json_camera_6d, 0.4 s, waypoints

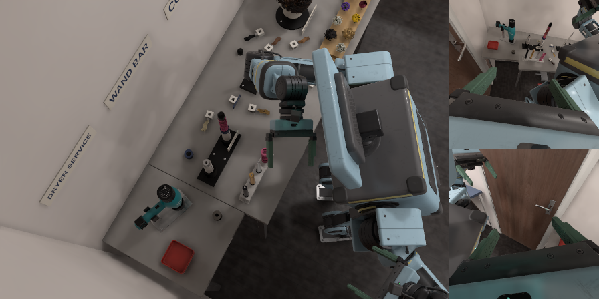R 187 37 1228, 1 100 10, -98 3 -21, 110. L 369 315 1144, -57 -26 78, 61 -77 18, 110. Base. Camera 1719, -9 -31 -95
{"right": {"position": [0.187, 0.037, 1.228], "rotation": [0.212, 0.093, -0.973, -0.977, 0.031, -0.210], "gripper": 0.110}, "left": {"position": [0.369, 0.315, 1.144], "rotation": [-0.556, -0.576, -0.599, 0.605, -0.775, 0.183], "gripper": 0.110}, "base": [0.000, 0.000, 0.000]}

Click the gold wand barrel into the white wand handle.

{"right": {"position": [0.176, 0.035, 1.234], "rotation": [0.204, 0.101, -0.974, -0.979, 0.026, -0.202], "gripper": 0.070}, "left": {"position": [0.358, 0.316, 1.143], "rotation": [-0.551, -0.592, -0.589, 0.626, -0.759, 0.178], "gripper": 0.070}, "base": [0.000, 0.000, 0.000]}
